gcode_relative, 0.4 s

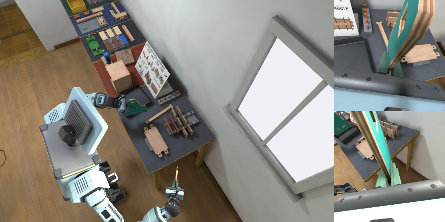R 502 -423 233, 51 68 -52, 80 -59 0, 9. L 489 233 218, 72 -27 -64, -34 -94 1, 9. Base. Camera 295 -685 1791, 23 43 -87, 88 -48 0

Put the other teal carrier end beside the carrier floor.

T1 G91 G1 X0.0 Y0.0 Z0.0 A0.0 B0.0 C0.0 S0.4
T2 G91 G1 X28.9 Y-66.7 Z-48.4 A1.7 B4.8 C13.4 S0.1
